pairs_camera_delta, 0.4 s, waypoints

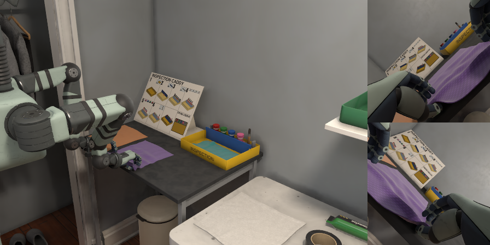R -220 185 1493, 29 63 73, 61 -70 37, 18, tips 13 24 104, 18 54 105, 3 56 106, -10 55 102. L -333 141 1603, 45 69 57, -62 70 -36, 20, tips 13 -23 104, 17 -56 105, 3 -56 105, -10 -56 102. Base. Camera 757, 0 -93 -38

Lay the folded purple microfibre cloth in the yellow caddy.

R: position x=-1 y=+0 z=-1 grip=-2 thumb thumb_x=+0 thumb_y=+3 thumb_z=-1 index index_x=+0 index_y=-2 index_z=+0 middle middle_x=+0 middle_y=-1 middle_z=+0 ring ring_x=+0 ring_y=-4 ring_z=+0 | L: position x=-1 y=+0 z=-1 grip=-6 thumb thumb_x=+0 thumb_y=-3 thumb_z=+0 index index_x=+0 index_y=+3 index_z=+0 middle middle_x=+0 middle_y=+2 middle_z=+0 ring ring_x=+0 ring_y=+4 ring_z=+0 | base forward=+0 left=+0 turn_left=+0.0
